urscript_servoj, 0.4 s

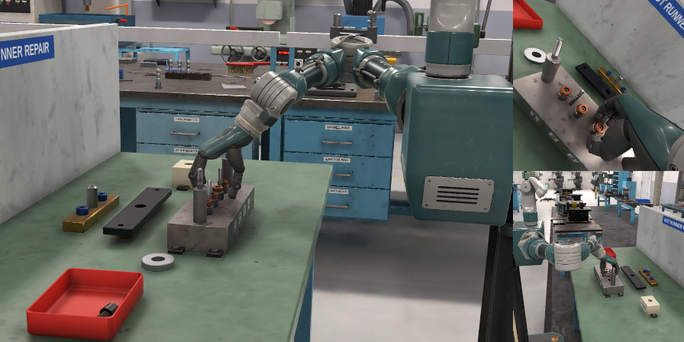R joints 112 63 -114 134 59 -61 65, 460 -139 65, 2 -1 -100, 97 25 2, 40, tips 15 18 124, 21 73 125, 3 73 125, -12 73 122, -28 75 109. Torso joints 574. Base. Camera 172 1201 450, 15 -96 -24, -99 -16 2
servoj([1.9548, 1.1024, -1.9836, 2.3314, 1.0378, -1.0731, 1.1416])
rq_move(150)
set_thumb([0.015, 0.018, 0.124])
set_index([0.021, 0.073, 0.125])
set_middle([0.003, 0.073, 0.125])
set_ring([-0.012, 0.073, 0.122])
set_little([-0.028, 0.075, 0.109])
set_torso([0.574])
set_base([0.000, 0.000, 0.0000])

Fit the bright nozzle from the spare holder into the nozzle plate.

servoj([1.9508, 1.1031, -1.9854, 2.3315, 1.0319, -1.0705, 1.1428])
rq_move(158)
set_thumb([0.016, 0.021, 0.124])
set_middle([0.004, 0.073, 0.125])
